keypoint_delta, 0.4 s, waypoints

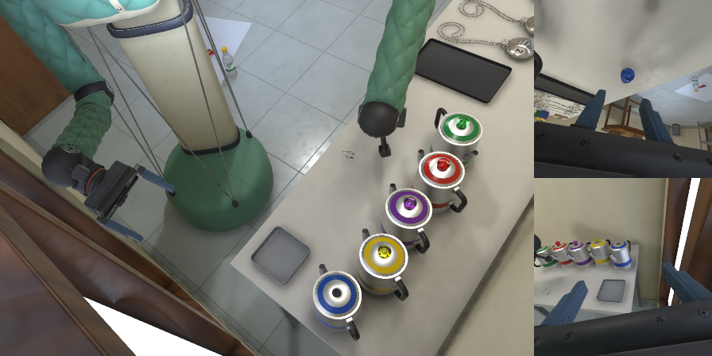R -352 700 349, 86 30 -42, -43 -5 -90, 110. L 169 896 685, 21 75 62, -96 4 26, 50. Camera 981, -14 86 49, 99 16 0

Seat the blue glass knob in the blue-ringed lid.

R500500500500500500500500500 L506539517496492506495498505
